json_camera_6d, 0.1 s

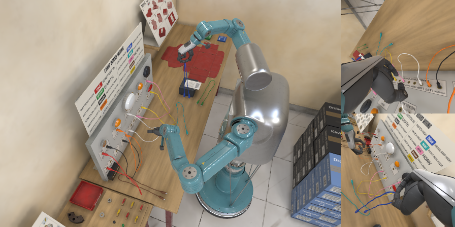R 81 -301 1448, 0 64 77, -98 15 -13, 0, tips 18 39 107, 19 51 108, 7 45 63. L -110 96 1379, -85 -3 52, -52 1 -85, 13, tips 18 -27 107, 18 -67 108, 6 -43 74. Base. Camera 1329, 0 -64 -77
{"right": {"position": [0.081, -0.301, 1.448], "rotation": [0.197, 0.753, -0.628, -0.980, 0.151, -0.126], "gripper": 0.000, "thumb": [0.018, 0.039, 0.107], "index": [0.019, 0.051, 0.108], "middle": [0.007, 0.045, 0.063]}, "left": {"position": [-0.110, 0.096, 1.379], "rotation": [-0.021, 0.999, 0.027, -0.523, 0.012, -0.853], "gripper": 0.013, "thumb": [0.018, -0.027, 0.107], "index": [0.018, -0.067, 0.108], "middle": [0.006, -0.043, 0.074]}, "base": [0.000, 0.000, 0.000]}

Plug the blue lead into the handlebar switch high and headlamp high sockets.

{"right": {"position": [0.081, -0.302, 1.448], "rotation": [0.196, 0.753, -0.628, -0.981, 0.151, -0.126], "gripper": 0.000, "thumb": [0.019, 0.046, 0.103], "index": [0.021, 0.046, 0.104], "middle": [0.006, 0.044, 0.063]}, "left": {"position": [-0.110, 0.096, 1.379], "rotation": [-0.021, 0.999, 0.027, -0.523, 0.012, -0.853], "gripper": 0.014, "thumb": [0.018, -0.026, 0.108], "index": [0.018, -0.067, 0.108], "middle": [0.006, -0.044, 0.074]}, "base": [0.000, 0.000, 0.000]}
